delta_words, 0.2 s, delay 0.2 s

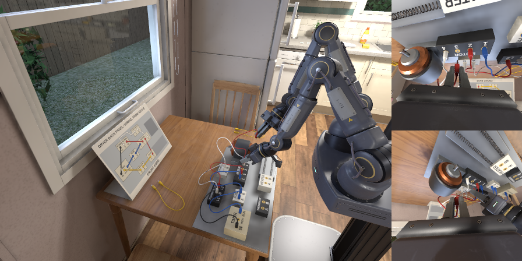R 329 656 943, -61 77 -20, 31 0 -95, 10. L 248 734 838, -51 77 38, -60 0 -80, 11. Base. Camera 837, 1 56 83, 100 -2 0

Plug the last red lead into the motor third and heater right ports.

R right 0 close 10 L right 1 down 21 tipaway 0 close 11
